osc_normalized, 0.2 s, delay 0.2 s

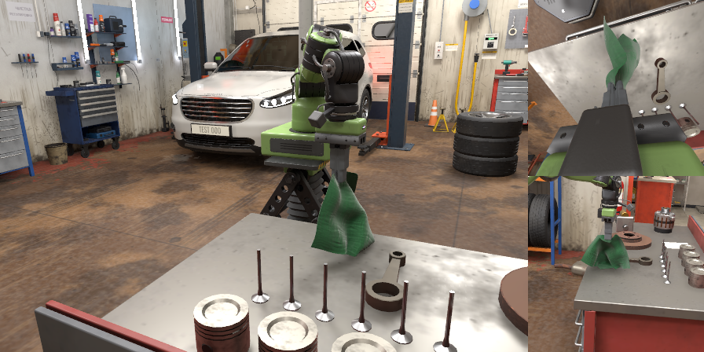R 273 -486 161, 0 -1 -100, 100 -5 0, 3. Camera 518 -1287 410, -45 85 -29, 89 46 -3

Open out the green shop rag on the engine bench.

[-0.201, -0.001, -0.209, -0.001, 0.138, 0.002, 1.00]
